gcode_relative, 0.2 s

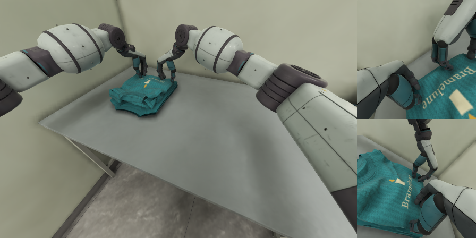R 944 99 876, 0 -1 -100, 51 86 -1, 50, tips 21 23 153, 30 93 155, 5 93 154. L 987 266 878, 0 0 -100, -94 34 0, 14, tips 22 -41 153, 30 -75 155, 6 -76 154. Base. Head 2 46. Camera 260 3 1223, 70 3 -72, 4 -100 0

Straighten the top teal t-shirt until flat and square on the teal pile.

T1 G91 G1 X0.0 Y0.0 Z-1.9 A0.0 B0.0 C0.0 S49.4
T2 G91 G1 X0.0 Y0.0 Z0.0 A0.0 B0.0 C0.0 S14.0
